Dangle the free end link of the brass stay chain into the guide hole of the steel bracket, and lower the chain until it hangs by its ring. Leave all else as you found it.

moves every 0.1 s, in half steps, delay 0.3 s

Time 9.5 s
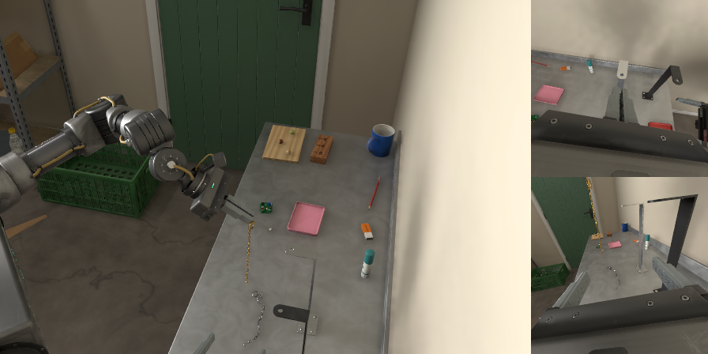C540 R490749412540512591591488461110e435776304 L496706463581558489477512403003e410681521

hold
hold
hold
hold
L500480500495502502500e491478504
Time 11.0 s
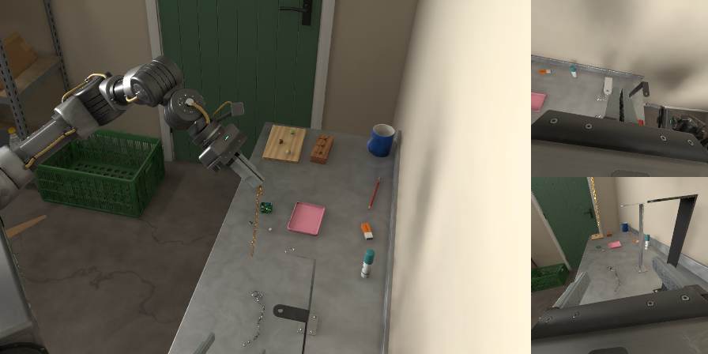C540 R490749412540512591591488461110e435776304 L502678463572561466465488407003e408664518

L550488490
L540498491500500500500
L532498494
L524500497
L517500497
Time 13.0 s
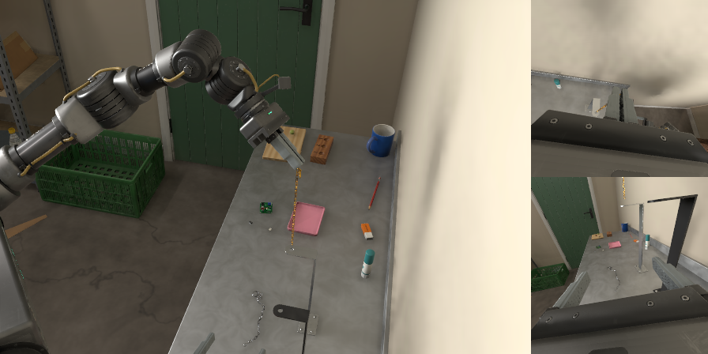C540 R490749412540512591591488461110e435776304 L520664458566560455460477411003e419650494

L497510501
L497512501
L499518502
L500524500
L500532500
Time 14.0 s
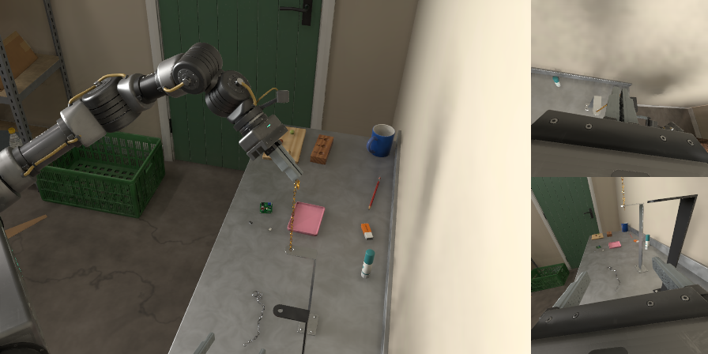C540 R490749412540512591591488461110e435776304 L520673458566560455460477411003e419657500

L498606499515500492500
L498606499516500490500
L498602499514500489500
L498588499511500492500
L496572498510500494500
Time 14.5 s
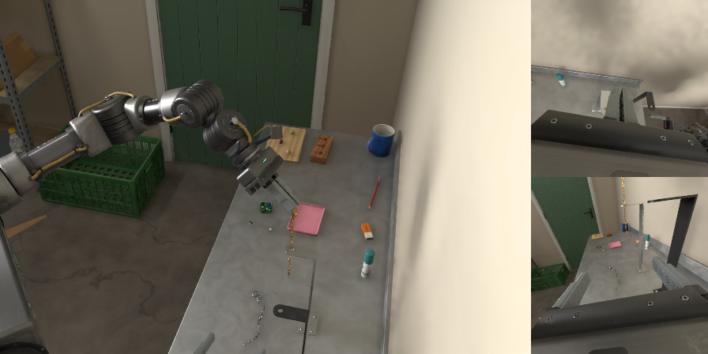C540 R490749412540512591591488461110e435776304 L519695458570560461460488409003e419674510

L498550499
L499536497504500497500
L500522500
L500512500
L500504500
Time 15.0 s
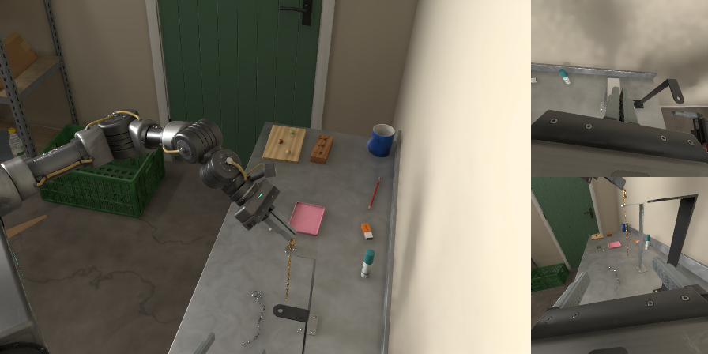C540 R490749412540512591591488461110e435776304 L519715457574559467459499409003e418687514

hold
hold
hold
hold
hold
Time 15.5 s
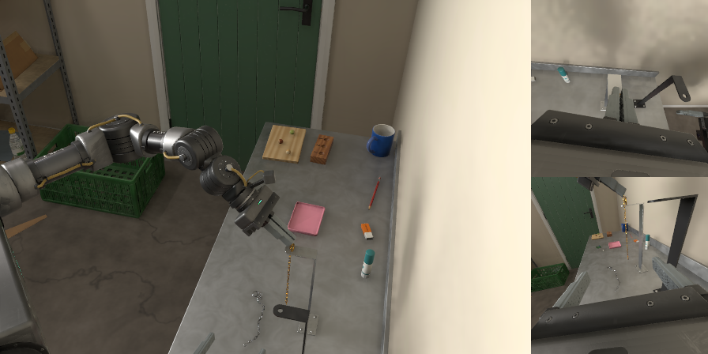C540 R490749412540512591591488461110e435776304 L519718457574558467459500409003e417689514

L500502500
L500506500
L500510500
L499510502
L499510502
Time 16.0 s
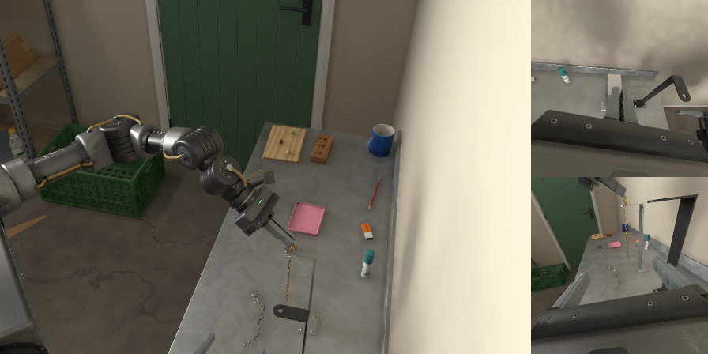C540 R490749412540512591591488461110e435776304 L519718457574558467459500409003e418689514

L500508500
L498506499
hold
hold
hold
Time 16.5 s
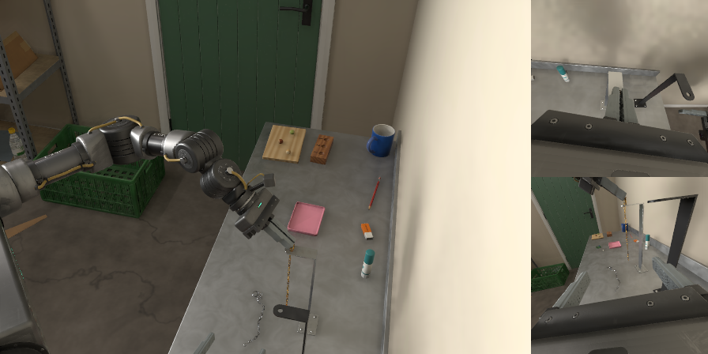C540 R490749412540512591591488461110e435776304 L519721457574558467459500409003e417691514

hold
hold
hold
L500500500500500500533
hold
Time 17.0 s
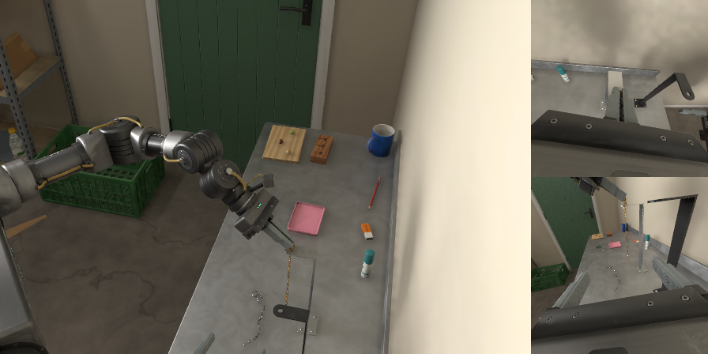C540 R490749412540512591591488461110e435776304 L519721457574558467459500409003e417691515

hold
hold
hold
L497494501
L488484505500500500540
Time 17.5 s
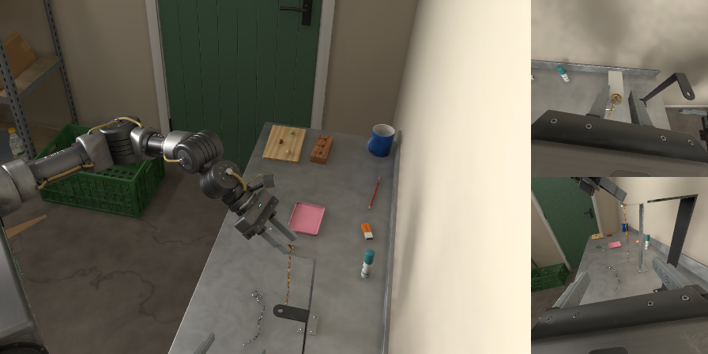C540 R490749412540512591591488461110e435776304 L519721457574558467459500409036e417691515

L476476512500500500540
L461470518500500500540
L444468525500500500540
L430466532500500500540
L421470536500500500540
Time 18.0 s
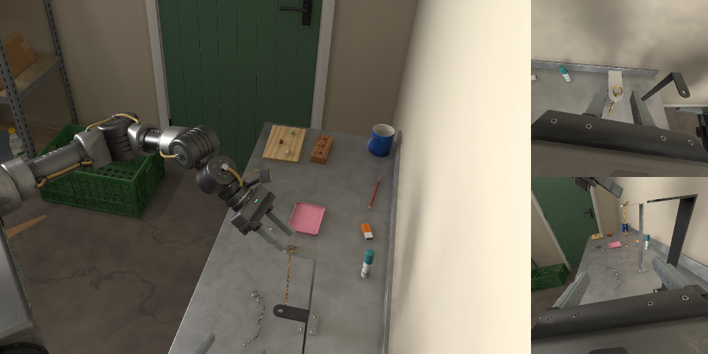C540 R490749412540512591591488461110e435776304 L516718459574558467459500409047e416690516

L417472539500500500527
L426478534
L442484526
L463492515
hold
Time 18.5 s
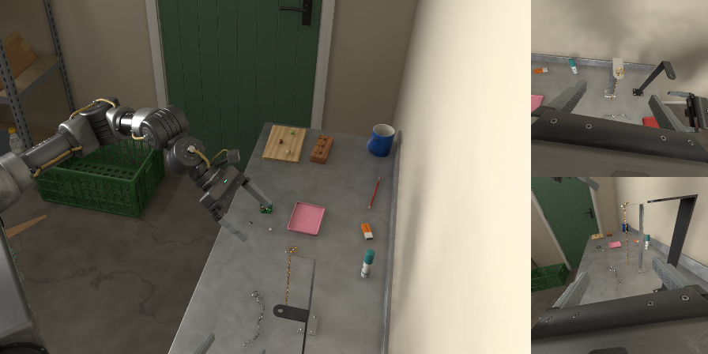C540 R490749412540512591591488461110e435776304 L498710467575558467460500408110e404687528

L497498501
hold
hold
hold
L500500500
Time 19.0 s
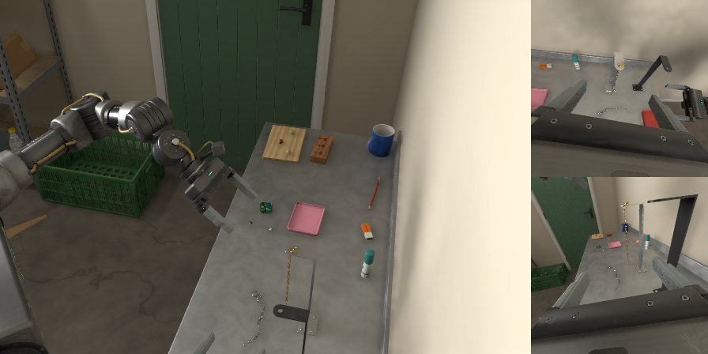C540 R490749412540512591591488461110e435776304 L492709469574558467459500409110e397686532

hold
hold
hold
hold
hold
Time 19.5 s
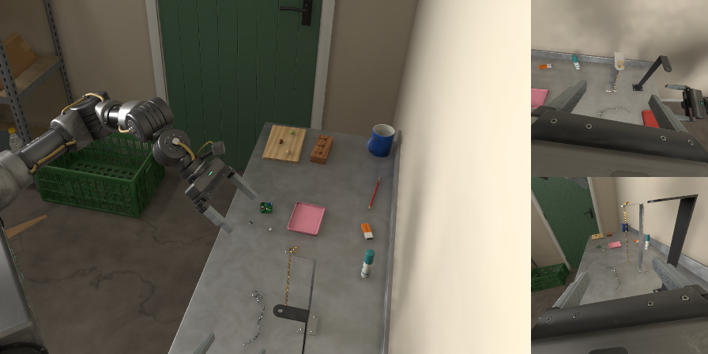C540 R490749412540512591591488461110e435776304 L492709470574558467459500409110e397686532

hold
hold
hold
hold
hold
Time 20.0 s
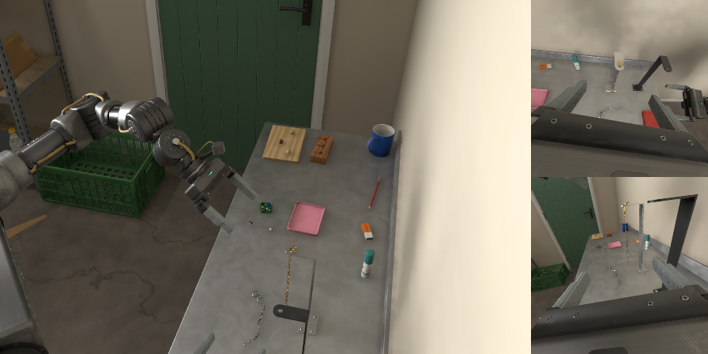C540 R490749412540512591591488461110e435776304 L492709470574558467459500409110e397686532

done
